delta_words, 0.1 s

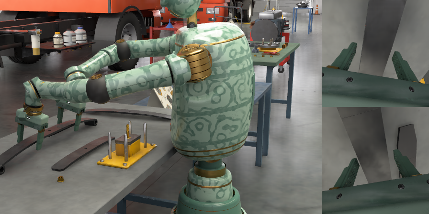R -384 567 1912, -20 98 8, -90 -22 39, 72. L -483 568 1680, -19 98 8, -90 -20 39, 74. Base. Camera 619, 0 25 97, 100 0 0

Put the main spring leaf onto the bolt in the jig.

R right 0 tipaway 0 close 40 L right 1 ccw 1 close 40
